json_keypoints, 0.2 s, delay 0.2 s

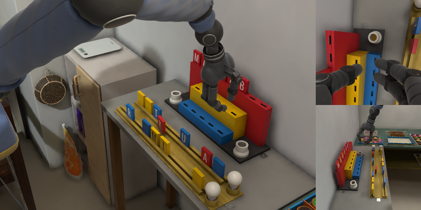R 646 -627 201, 33 -8 -94, -91 23 -34, 22, tips 0 -23 177, 15 21 178, -15 21 178. Camera -242 -1166 841, 61 57 -54, 68 -73 0
{"arm": {"points": [606.5, -618.0, 313.9, 665.1, -632.2, 208.0, 627.1, -622.7, 193.9], "thumb": [0.0, -23.0, 176.6], "index": [15.2, 21.1, 178.0], "middle": [-15.2, 21.2, 178.0]}}

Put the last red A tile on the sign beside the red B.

{"arm": {"points": [552.2, -637.9, 260.0, 589.4, -647.5, 144.4, 549.2, -636.6, 138.2], "thumb": [0.0, -23.0, 176.7], "index": [15.2, 21.0, 178.1], "middle": [-15.2, 21.1, 178.0]}}
